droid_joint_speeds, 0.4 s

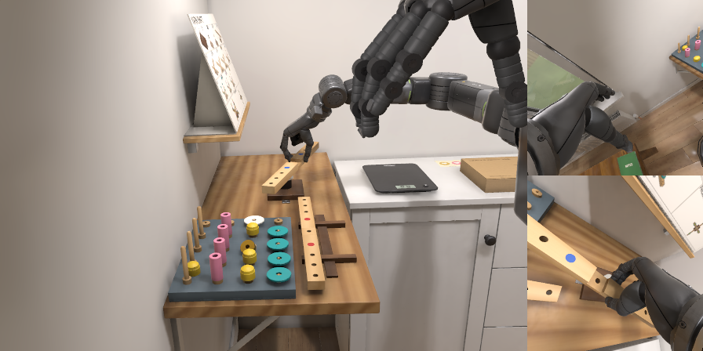R joints 100 81 -94 89 -111 62 -153, 497 -558 125, -4 -10 -99, 96 -28 -1, 27, tips 15 25 124, 24 68 125, 6 68 125, -10 42 56, -22 42 51. L joints 11 127 32 102 120 -80 30, 365 328 444, 0 0 -100, -100 0 0, 96, tips 15 12 123, 21 -106 124, 4 -106 125, -13 -107 122, -28 -104 102. Torso joints 263. Base. Camera 472 685 526, 10 -93 -34, -100 -8 -5

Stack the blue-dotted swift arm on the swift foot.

[-0.07, -0.21, 0.04, -0.70, 0.18, -0.15, -0.37, 0.87, 0.000, 0.000, 0.000, 0.000, 0.000, 0.000, 0.000, 0.000, 0.000, 0.000, 0.000, 0.000, 0.000, 0.000, 0.000, 0.00, 0.00, 0.00, 0.00, 0.00, 0.00, 0.00, 0.00, 0.000, 0.000, 0.000, 0.000, 0.000, 0.000, 0.000, 0.000, 0.000, 0.000, 0.000, 0.000, 0.000, 0.000, 0.000, -0.001, 0.000, 0.000, 0.000]
